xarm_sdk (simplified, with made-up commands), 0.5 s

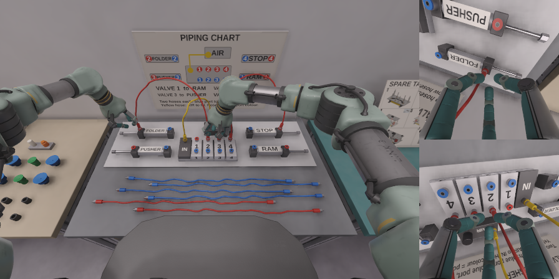R 597 -15 124, 15 21 -96, 55 79 26, 21, tips 0 -18 147, 16 9 146, -16 9 146. L 654 349 122, 18 -18 -97, -69 68 -26, 21, tips 0 19 146, 16 -9 147, -16 -9 146. Base. Head 0 50. Camera 106 2 670, 64 0 -77, 0 -100 0
right.set_servo_cartesian([597.3, -15.0, 123.6, 164.8, 0.2, 144.9])
right.set_gripper_position(124)
right.move_thumb(0.0, -18.2, 146.7)
right.move_index(16.2, 9.2, 146.2)
right.move_middle(-15.8, 8.9, 146.4)
left.set_servo_cartesian([654.1, 349.4, 122.2, -164.8, -0.1, -134.8])
left.set_gripper_position(124)
left.move_thumb(0.0, 18.6, 146.4)
left.move_index(15.8, -8.9, 146.7)
left.move_middle(-15.8, -9.2, 146.3)
base.move(0.0, 0.0, 0.0)
head.move(0.0, 50.1)

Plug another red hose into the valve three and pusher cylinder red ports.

right.set_servo_cartesian([489.5, -40.8, 149.0, 176.9, 3.2, 152.3])
right.move_thumb(0.0, -18.3, 146.7)
right.move_index(16.4, 9.2, 146.2)
right.move_middle(-16.0, 8.9, 146.4)
left.set_servo_cartesian([528.0, 366.3, 147.7, -177.1, 3.6, -144.7])
left.set_gripper_position(127)
left.move_thumb(0.0, 18.9, 146.4)
left.move_index(16.0, -8.9, 146.7)
left.move_middle(-16.4, -9.4, 146.3)
